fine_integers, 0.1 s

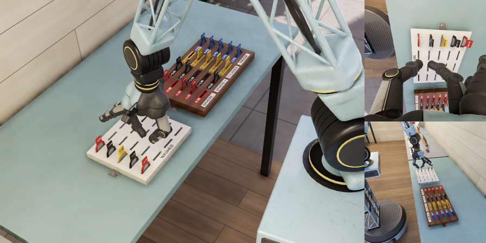R 550 -25 111, 10 -2 -99, 98 -14 11, 11, tips 0 -18 176, 30 124 157, 0 16 178, -30 122 160. Camera 69 738 996, 32 -65 -69, -91 -41 -4
55018,-2476,11119,23056,20011,960,1091,0,-1810,17572,3034,12433,15705,0,1611,17774,-3034,12168,15970

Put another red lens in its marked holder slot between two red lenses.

54303,832,9639,23078,20056,1010,1105,0,-1740,17569,3034,12441,15696,0,1623,17770,-3034,12567,15574
